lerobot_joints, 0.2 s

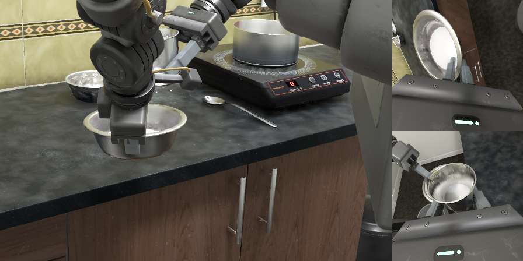R joints 99 96 -108 123 -35 13 -106, 434 -411 226, 51 59 -62, 73 -68 -4, 61. L joints 102 -19 -121 87 -25 -3 -150, 439 -244 150, 9 -55 -83, -14 82 -55, 12. Torso joints 788. Camera 217 661 531, 13 -92 -36, -99 -16 5
{"right_j1.pos": 98.8, "right_j2.pos": 96.3, "right_j3.pos": -108.2, "right_j4.pos": 122.8, "right_j5.pos": -34.7, "right_j6.pos": 13.5, "right_j7.pos": -106.3, "right_grip.pos": 56, "left_j1.pos": 102.3, "left_j2.pos": -19.2, "left_j3.pos": -121.4, "left_j4.pos": 87.2, "left_j5.pos": -25.2, "left_j6.pos": -3.0, "left_j7.pos": -150.3, "left_grip.pos": 11, "t1.pos": 788.1}

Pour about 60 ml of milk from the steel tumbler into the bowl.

{"right_j1.pos": 95.3, "right_j2.pos": 93.2, "right_j3.pos": -111.7, "right_j4.pos": 114.2, "right_j5.pos": -26.3, "right_j6.pos": 14.7, "right_j7.pos": -109.2, "right_grip.pos": 47, "left_j1.pos": 102.3, "left_j2.pos": -18.9, "left_j3.pos": -121.4, "left_j4.pos": 87.5, "left_j5.pos": -25.0, "left_j6.pos": -3.3, "left_j7.pos": -150.4, "left_grip.pos": 0, "t1.pos": 788.2}
